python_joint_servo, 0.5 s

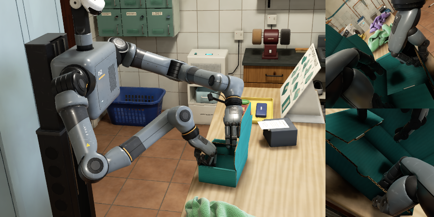R joints 20 33 -37 117 16 -90 51, 527 -130 875, -13 0 -99, 99 -4 -13, 0, tips 16 38 123, 24 52 124, 6 50 122, -14 43 57. L joints 58 32 -50 84 87 -58 -33, 616 -54 944, 4 -17 -99, -15 97 -17, 58, tips 16 -9 124, 27 -83 125, 6 -84 125, -13 -40 67. Torso joints 658. Base. Camera 747 -1455 1688, -24 89 -39, 97 24 -5
right.servo_j([0.345, 0.573, -0.644, 2.043, 0.286, -1.573, 0.896])
right.gripper.move(0.000)
right.move_thumb(0.016, 0.038, 0.123)
right.move_index(0.024, 0.052, 0.124)
right.move_middle(0.006, 0.050, 0.122)
right.move_ring(-0.014, 0.043, 0.057)
left.servo_j([1.019, 0.557, -0.875, 1.465, 1.523, -1.009, -0.569])
left.gripper.move(0.058)
left.move_thumb(0.016, -0.009, 0.124)
left.move_index(0.027, -0.083, 0.125)
left.move_middle(0.006, -0.084, 0.125)
left.move_ring(-0.013, -0.040, 0.067)
torso.move(0.658)
base.move(0.000, 0.000, 0.000)

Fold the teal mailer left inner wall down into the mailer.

right.servo_j([0.341, 0.571, -0.652, 2.025, 0.289, -1.560, 0.892])
right.gripper.move(0.001)
right.move_thumb(0.021, 0.071, 0.106)
right.move_index(0.023, 0.033, 0.115)
right.move_middle(0.006, 0.038, 0.114)
right.move_ring(-0.013, 0.043, 0.057)
left.servo_j([1.006, 0.672, -0.782, 1.525, 1.605, -1.097, -0.609])
left.gripper.move(0.054)
left.move_thumb(0.017, -0.013, 0.124)
left.move_ring(-0.013, -0.040, 0.068)
